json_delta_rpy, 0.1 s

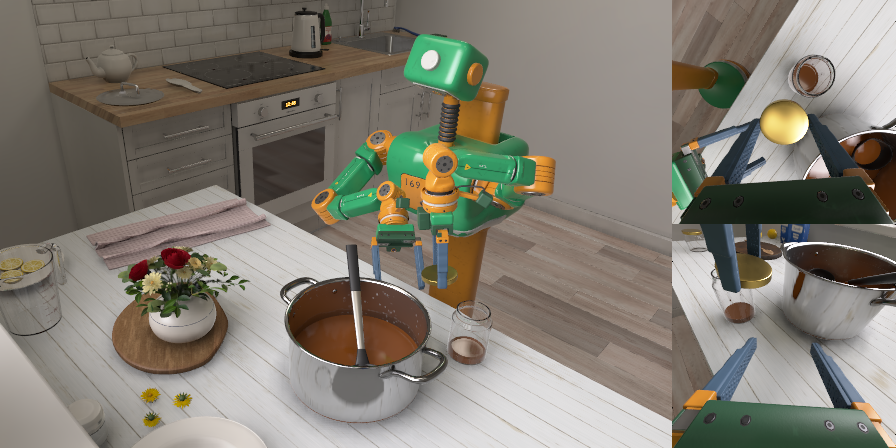R 370 131 72, 59 63 -50, 74 -68 1, 80. L 375 226 148, -2 13 -99, 75 66 7, 69. Camera 1197 712 742, -64 -60 -47, -70 72 3

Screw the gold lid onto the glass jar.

{"right": {"position": {"x": -2.7, "y": 21.5, "z": -0.6}, "rotation": {"roll": 1.9, "pitch": -1.0, "yaw": 4.1}}, "left": {"position": {"x": 3.0, "y": 9.8, "z": 2.3}, "rotation": {"roll": -2.3, "pitch": -0.3, "yaw": 2.1}, "grip": 0.74}}
